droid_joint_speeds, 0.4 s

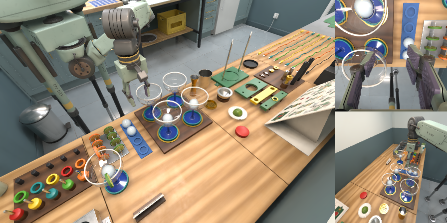R joints -66 115 67 113 59 100 -40, 616 13 219, 1 1 -100, -25 -97 -1, 56. Torso joints 604. Base. Camera 986 -236 605, -46 49 -74, 76 64 -5

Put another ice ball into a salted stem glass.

[0.17, -0.22, 0.11, 0.48, 0.19, -0.19, -0.52, 0.53, 0.002, 0.000, 0.000, 0.000]
